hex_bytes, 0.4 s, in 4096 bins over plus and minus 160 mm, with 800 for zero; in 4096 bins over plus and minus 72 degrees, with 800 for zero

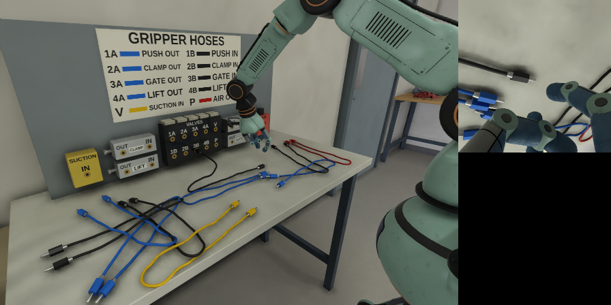R 110 330 857, 30 94 18, 81 -35 48, 33, tips 0 28 102, 20 11 147, -20 11 147. Base. Camera 413, 0 37 93, 100 1 0

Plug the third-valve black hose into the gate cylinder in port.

7A677B8E28068147BCC50800800800800800800800800800800800800
